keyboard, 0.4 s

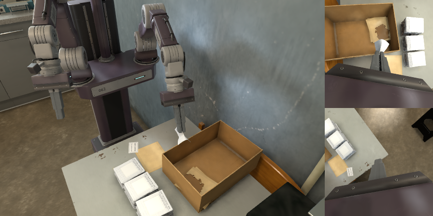R -361 495 584, 5 93 -37, -99 0 -15, 0. L 61 561 579, 13 90 -42, -96 1 -28, 2. Camera 726, -1 63 78, 100 1 0

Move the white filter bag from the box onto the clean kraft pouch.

L> a82 f14 w9 i3 e8 j1 x2
